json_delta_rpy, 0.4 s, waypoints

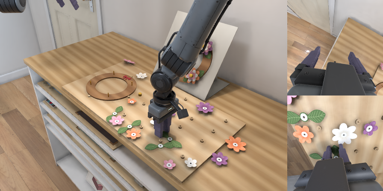R 52 -423 22, 0 0 -100, 96 -26 0, 26. L 508 380 222, 45 0 -89, 0 -100 0, 94. Base. Camera -539 -684 612, 72 40 -57, 49 -87 0

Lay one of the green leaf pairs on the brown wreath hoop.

{"right": {"position": {"x": 4.6, "y": 9.5, "z": 35.9}, "rotation": {"roll": 0.1, "pitch": 0.2, "yaw": -5.0}, "grip": 0.25}, "left": {"position": {"x": -0.3, "y": 0.2, "z": -0.1}}}
